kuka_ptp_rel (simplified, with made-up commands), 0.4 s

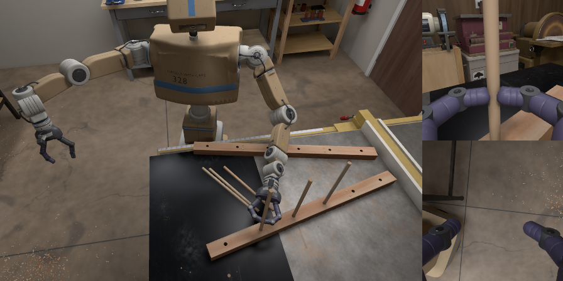R joints 94 37 5 2 -84 -80 120, 525 -481 145, 24 17 -96, 32 -94 -9, 65, tips 0 -41 146, 0 41 147. L joints 44 33 -49 60 12 3 142, 707 326 109, 98 -21 2, -21 -98 0, 4, tips 0 11 128, 0 -9 129. Torso joints 492. Base. Camera 1113 210 987, -66 -9 -75, -11 99 -2

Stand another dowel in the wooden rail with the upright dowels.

R: PTP_REL {A1 0.00, A2 -0.03, A3 0.02, A4 -0.02, A5 0.15, A6 -0.03, A7 -0.12}
R: GRIP(65.8)
L: PTP_REL {A1 0.59, A2 1.98, A3 -0.31, A4 2.87, A5 -4.45, A6 -4.83, A7 0.81}
L: GRIP(0.0)
